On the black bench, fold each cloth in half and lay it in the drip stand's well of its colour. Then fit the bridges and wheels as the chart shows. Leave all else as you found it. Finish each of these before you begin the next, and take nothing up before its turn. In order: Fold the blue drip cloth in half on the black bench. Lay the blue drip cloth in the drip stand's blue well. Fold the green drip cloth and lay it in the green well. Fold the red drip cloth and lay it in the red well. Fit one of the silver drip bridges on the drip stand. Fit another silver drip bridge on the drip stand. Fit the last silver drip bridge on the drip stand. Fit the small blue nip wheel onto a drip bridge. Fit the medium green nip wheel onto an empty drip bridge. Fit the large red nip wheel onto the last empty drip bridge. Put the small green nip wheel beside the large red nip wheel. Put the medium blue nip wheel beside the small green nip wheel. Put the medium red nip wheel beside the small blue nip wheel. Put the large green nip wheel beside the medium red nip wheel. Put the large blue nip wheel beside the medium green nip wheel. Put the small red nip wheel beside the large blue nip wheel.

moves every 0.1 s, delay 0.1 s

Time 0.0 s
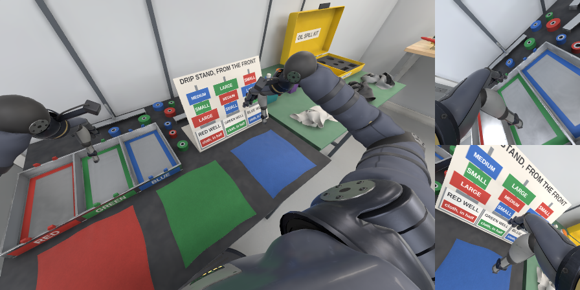C549 R535587369500600500453500588096t515488623i521606624m504606625r487607622l472604602e610573311 L402591330500600500547500412096t515512623i521394624m504394625r487393622l472396602e375573243 E472549

hold
E510500
E533500
E566499
E598499
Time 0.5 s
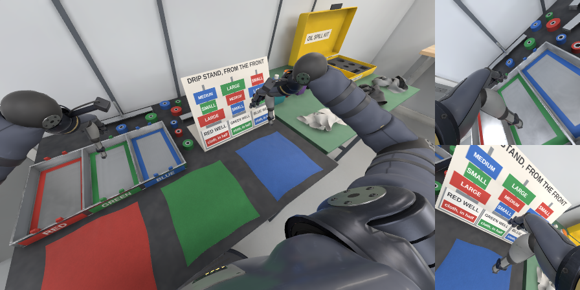C549 R552587364500600500464500593096t515488623i521606624m504606625r487607622l472604602e619573297 L414591341500600500536500407096t515512623i521394624m504394625r487393622l472396602e378573257 E479548

E620499
E627499
E617499
E591499
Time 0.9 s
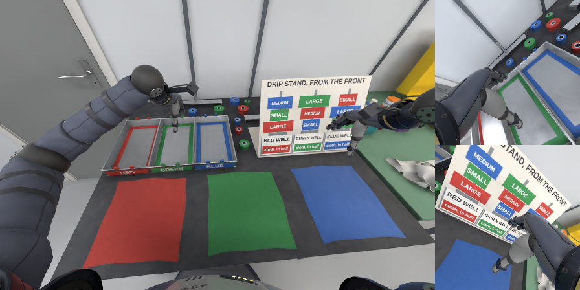C549 R611588321500600500515500599096t515488623i521606624m504606625r487607622l472604602e636573229 L481591368500600500485500401096t515512623i521394624m504394625r487393622l472396602e407573315 E509548

E556499
hold
hold
hold
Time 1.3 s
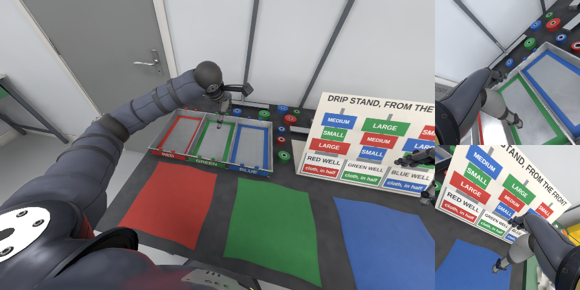C549 R626588298500600500534500594096t515488623i521606624m504606625r487607622l472604602e634573203 L507591370500600500466500406096t515512623i521394624m504394625r487393622l472396602e425573331 E520548

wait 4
L498500500 B500500499
R501500499 B500500497
R501500497 L497500500500499500500 B500500495
R502500495500501500500 L497500500 B500500492
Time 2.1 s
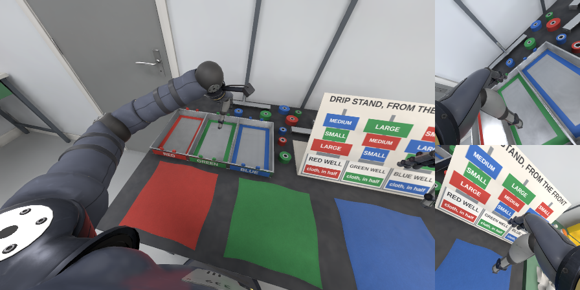C549 R627588297500600500534500594096t515488623i521606624m504606625r487607622l472604602e634572201 L507591370500600500466500406096t515512623i521394624m504394625r487393622l472396602e425573331 E520548

R503500495 L495499500500499500500 B500500490
R503500496500501500500 L493499500500499500500 B500500489
R502499496500501500500 L491500501500498500500 B500500487
R501500496500501500500 L489501501500498500500 B500500485
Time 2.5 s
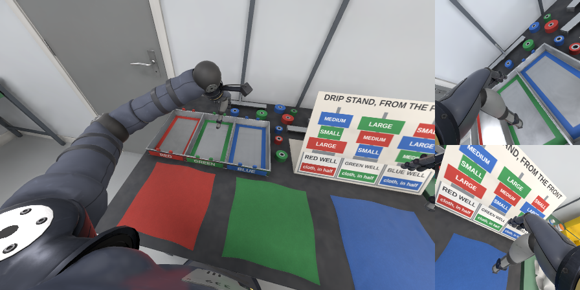C549 R628588295500600500536500593096t515488623i521606624m504606625r487607622l472604602e633571198 L505591370500600500468500405096t515512623i521394624m504394625r487393622l472396602e423573331 E520548

R502500496e499502497 L487500500500498500500 B500500484
R502500497500501500500e499505498 L485500500500497500500 B500500483
R502500497e498506501 L483500500500497500500 B500500481
R502499497e498506500 L482500500500497500500 B500500480
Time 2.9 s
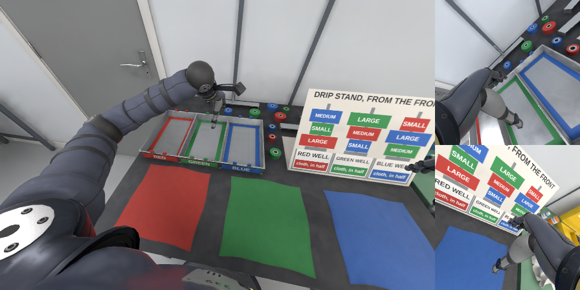C549 R629587294500600500537500593096t515488623i521606624m504606625r487607622l472604602e633572197 L499591370500600500472500404096t515512623i521394624m504394625r487393622l472396602e418573329 E520548

R501500496500501500500e498506499 L481500500500496500500 B500500479
R501500497e499504499 L479500500500496500500 B500500478
R501500498e499504500 L478500499500496500500 B500500477
R501500498e499504501 L477500499500496500500 B500500476
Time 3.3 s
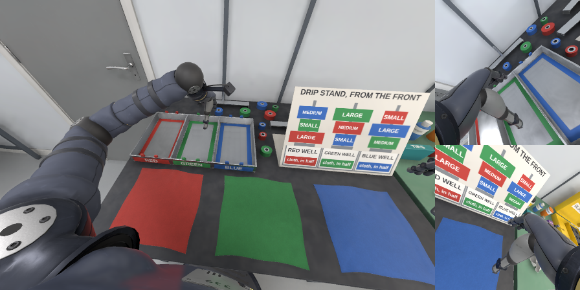C549 R629588292500600500538500593096t515488623i521606624m504606625r487607622l472604602e632575197 L490591370501600500477500403096t515512623i521394624m504394625r487393622l472396602e411572325 E520548

Re499504502 L477499498500495500500 B500500476
R501500499 L476499498499495500500 B500500476
L475500498499495501500 B500500477
L475500497500496501500 B500500477
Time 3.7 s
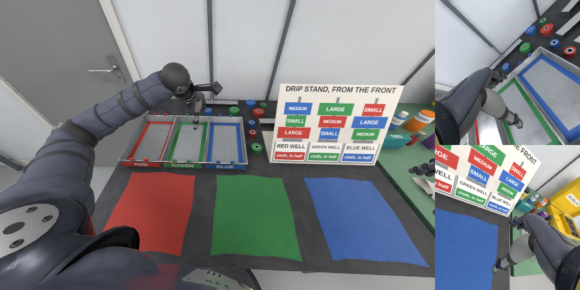C549 R630588292500600500538500593096t515488623i521606624m504606625r487607622l472604602e632576197 L479591369501600500484500401096t515512623i521394624m504394625r487393622l472396602e403571321 E520548

L475500496500496500500 B500500477
L476500496500495500500 B500500477
R499500500 L477500496500495500500 B500500478
R499500501 L478500496500496500500 B500500479
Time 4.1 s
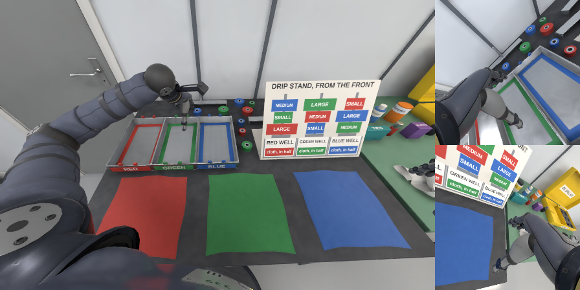C549 R630588292500600500538500593096t515488623i521606624m504606625r487607622l472604602e632576197 L469591368500600500491500400096t515512623i521394624m504394625r487393622l472396602e395569315 E520548

R499500502 L477500495500496500500 B500500480
R499499502 L478500495500496500500 B500500481
R498499502 L480500495500496500500 B500500482
R498500503500499500500 L481500495500496500500 B500500484
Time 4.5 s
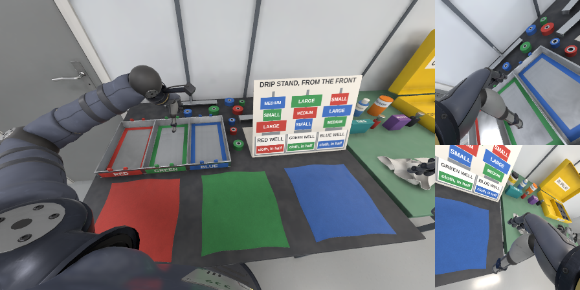C549 R629588293500600500538500593096t515488623i521606624m504606625r487607622l472604602e632575198 L459591366500600500497500400096t515512623i521394624m504394625r487393622l472396602e387566308 E520548

R498500503 L482500495500496500500 B500500486
R498500503 L483500495500497500500 B500500488
R498500504500499500500e502495502 L485500496500497500500 B500500489
R498500504e502494501 L487500496499497500500 B500500491
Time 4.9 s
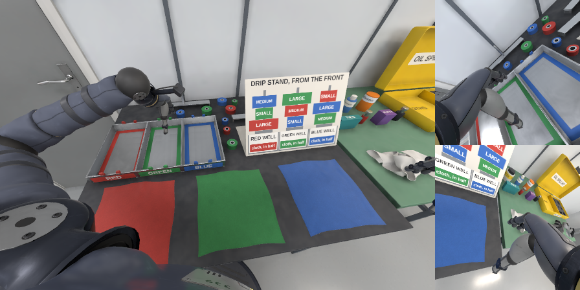C549 R628588294500600500537500593096t515488623i521606624m504606625r487607622l472604602e633574200 L452591363500600500503500400096t515512623i521394624m504394625r487393622l472396602e382563302 E520548

R498500503e501496502 L490500497499498500500 B500500493
R498500504500499500500e501498503 L491499497500499500500 B500500495
R497500505e501499505 L493500497500499500500
R497500504500499500500 L494500498500498500500
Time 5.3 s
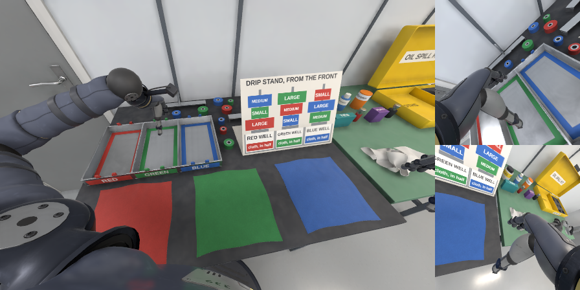C549 R628588295500600500536500593096t515488623i521606624m504606625r487607622l472604602e633573201 L448591362500600500505500400096t515512623i521394624m504394625r487393622l472396602e379560298 E520548

R498500504 L495500499
R499500503500499500500 L496500499
hold
hold
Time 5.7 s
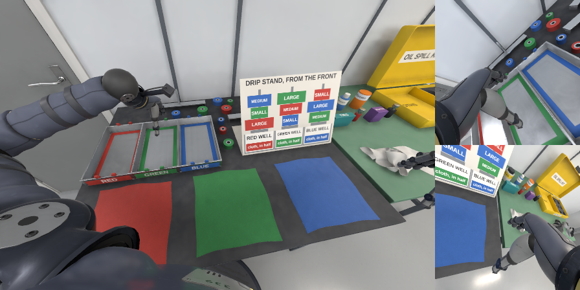C549 R627588297500600500534500594096t515488623i521606624m504606625r487607622l472604602e633574203 L445591361500600500507500400096t515512623i521394624m504394625r487393622l472396602e378559296 E520548

E499500
L500500500 E486501
E459503
E428505
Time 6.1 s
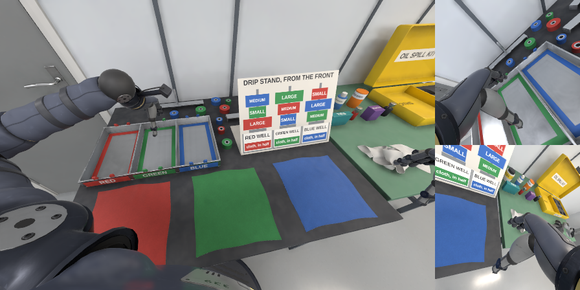C549 R623588304500600500529500596096t515488623i521606624m504606625r487607622l472604602e635574211 L438591358500600500513500401096t515512623i521394624m504394625r487393622l472396602e374559289 E517548

E408507
E409507
E431505
hold
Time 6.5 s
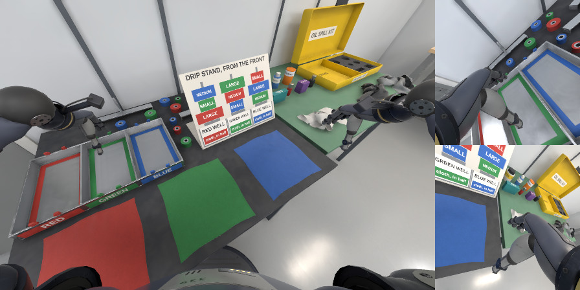C550 R587587344500600500492500600096t515488623i521606624m504606625r487607622l472604602e633573261 L396591327500600500548500412096t515512623i521394624m504394625r487393622l472396602e362558240 E495550

hold
hold
hold
hold
hold
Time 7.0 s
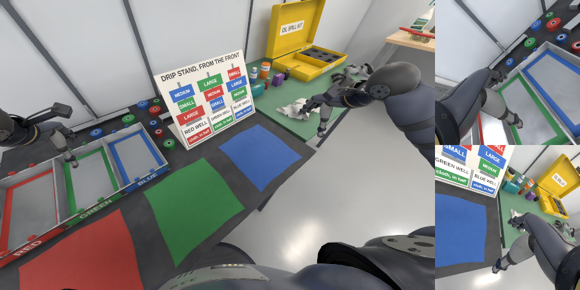C551 R581587349500600500486500599096t515488623i521606624m504606625r487607622l472604602e631573269 L390591321500600500553500415096t515512623i521394624m504394625r487393622l472396602e361558232 E492550

hold
R500500499500497500500t500508501i500492501m500492500r500492500l500494503 L507500499500502500500t500492501i500508501m500508500r500509500l500506503
R500500498500492500500t500512501i500488501m500488500r500488500l500491505 L515500498500505500500t500489501i500512501m500512500r500512500l500509505
R500501496500488500500t500512501i500487501m500488500r500488500 L524499498500509500500t500488501i500513501m500512500r500512500
R500501495500485500500t500512500i500489500m500488500r500488500l501494503 L531499498500511500500t500488500i500511500m500512500r500512500l501506503
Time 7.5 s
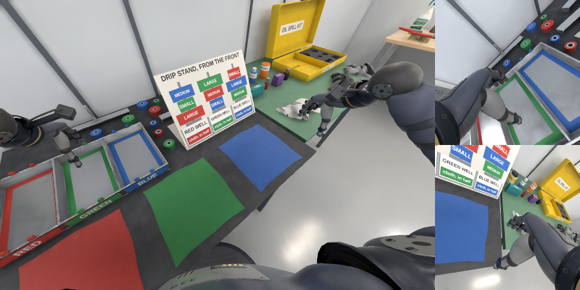C551 R580587348500600500476500597081t515499624i521594625m504596625r488596622l472597606e632572267 L396591320500600500546500411082t515502624i521406625m504404625r487404622l472403606e362559233 E492550

R500502495500484500500t500512500i500489500m500488500r500488500l501492503 L534499498500512500500t500488500i500511500m500512500r500512500l501508503
R499502495500484500500t500513500i500489500m500488500r500488500l501490502 L534500499500512500500t500487500i500511500m500512500r500512500l501510502
R498503494500484500500t500504500i500499500m500499500r500495500 L534500500500512500500t500496500i500501500m500501500r500505500
R498503494500483500500t501515499i500494500m500497500r500495500l500493500 L535500500500512500500t501485499i500506500m500503500r500505500l500507500
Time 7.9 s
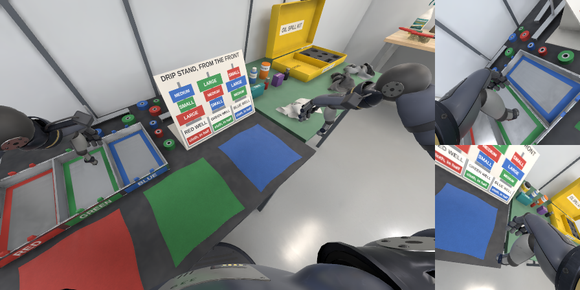C551 R580588346500600500453500588056t515512624i521582626m504583625r488583622l473586609e632573265 L411590320500600500530500404056t515489624i521418626m504417625r488417622l473414609e363564241 E492550

R497503495500483500500t500499500i500499500m500499500 L535500501500512500500t500501500i500501500m500501500
R497502495500484500500t500511499i500492499m500494499 L535500502500512500500t500489499i500508499m500506499
R497503495500484500500t499497500i500499500m500497500 L535500503500512500500t499503500i500501500m500503500
R497503495500484500500t500507500i500496500 L535500504500512500500t500492500i500504500
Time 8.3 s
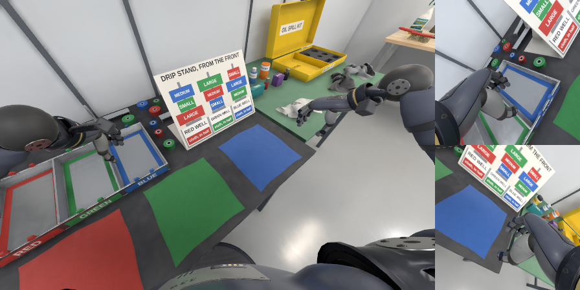C551 R579589344500600500432500573045t515519624i521578625m504580625r488580622l473582609e631575265 L427590321500600500512500401045t515481624i521422625m504420625r488420622l473418609e366569252 E492550

R496504495500484500500t500495500i500502500m500499500 L535500505500512500500t500504500i500498500m500501500
R496504495500483500500i500501500m500499500 L535500506500512500500i500499500m500501500e514506529
R496504495499483500500t500495500 L535500507500512499500
R495504495499484500500 L535499508500512499500
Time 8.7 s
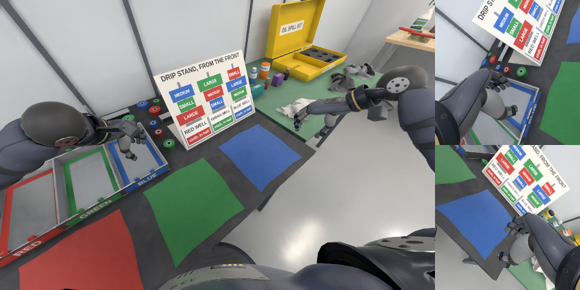C551 R577591341500600500416500554049t515515624i521579625m504579625r488580622l473582609e630577267 L442591323500600500493500400049t515485624i521421625m504421625r488420622l473418609e373573265 E492550

R494504495500484500500 L535500509500512500500
R495504496500484500500 L535500510500512500500
R495505496500484500500 L535500511500512500500
R494505496500485500500 L535501512500511500500
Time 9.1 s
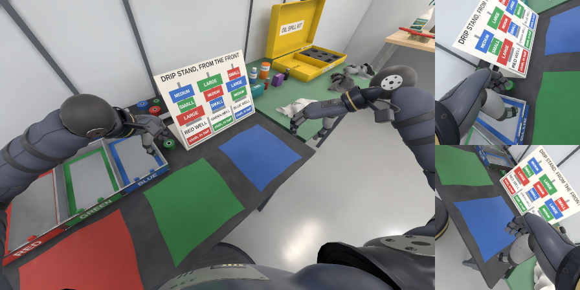C551 R575593339500600500405500532050t515514624i521579625m504579625r488580622l473582609e628579271 L458591327500600500475500403050t515485624i521421625m504421625r488420622l473418609e382575278 E492550

R493505496500486500500 L536502513500510499500
R493505496500486500500 L536503513500510499500
R493505496500486500500 L537504514500510500500
R492506495500486500500 L537506514501510500500
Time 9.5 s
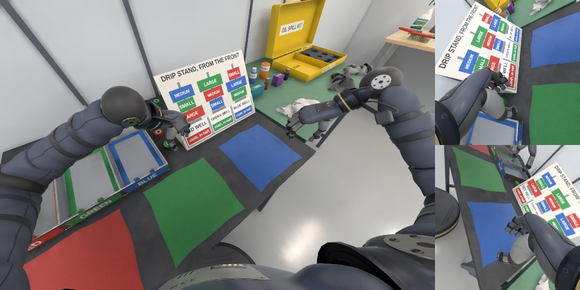C551 R572595338501600500401500513050t515514624i521579625m504579625r488580622l473582609e626581274 L472592333500600499462499407050t515485624i521421625m504421625r488420622l473418609e391577286 E492550

R492507495499486500500 L538507515501510500500
R492507495499486500500 L538507515500510500500
R491507495500486500500 L538508516500510499500e528499517
R491508494500486500500e496502507 L539509517501510499500
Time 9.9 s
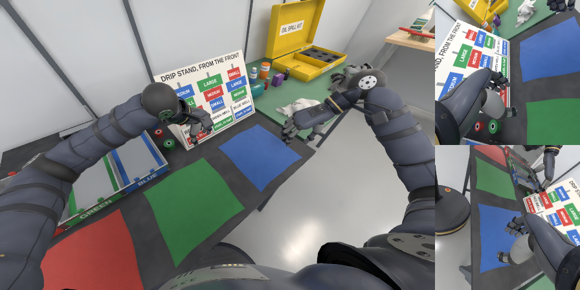C551 R568599335500600500401500489050t515514624i521579625m504579625r488580622l473582609e622584279 L491595340500600499447499415050t515485624i521421625m504421625r488420622l473418609e406578297 E492550

R490508494500486500500e498497506 L539510517501510499500
R490507494500486500500e497498507 L539511518500510500500
R490508494500486500500e497499507 L540512519500510500500
R490509494500486501500e497498507 L540512520501511499500
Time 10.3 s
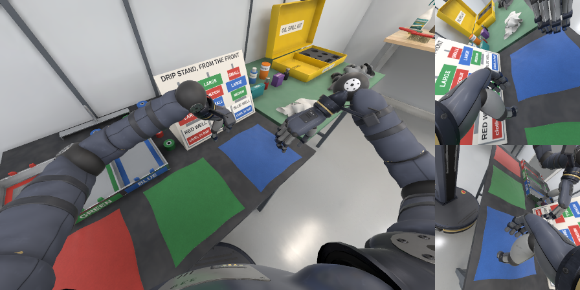C551 R564602333501600500405501468050t515514624i521579625m504579625r488580622l473582609e621583282 L508600348499600499434499425050t515485624i521421625m504421625r488420622l473418609e421578303 E492550

R490509494500486501500e496500507 L540512521501510499500
R489509493500486500500e495499508 L540512521501510499500
R490508494500487500500e496497508 L537512519500509499500
R491507495500489500500e496499507 L531510517500508500500e529486506
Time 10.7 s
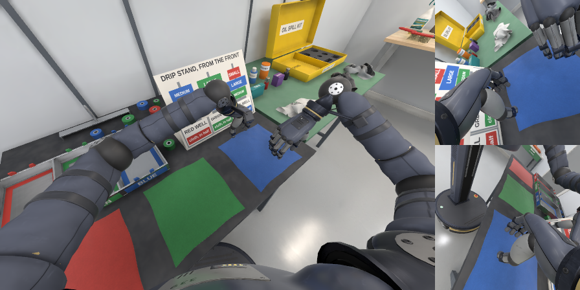C551 R560606330500600500413500450050t515514624i521579625m504579625r488580622l473582609e620583284 L524605356500600500424500435050t515485624i521421625m504421625r488420622l473418609e433577306 E492550

R493506496499492500500e497500505 L523508513501506500500e520481506
R495504497500495500500e499498503 L515504510501503499500e513484504
R497501498500497500500 L507503505e508492503
R499500499
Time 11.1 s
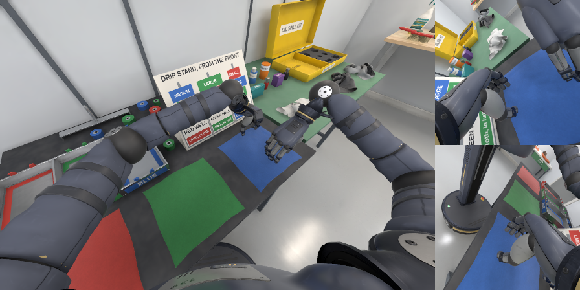C551 R557608329500600500419500441050t515514624i521579625m504579625r488580622l473582609e618583287 L533608362500600500420500440050t515485624i521421625m504421625r488420622l473418609e444570309 E492550

R500500500 L500500500
hold
L500500500500501500500
R500505500 L499504501
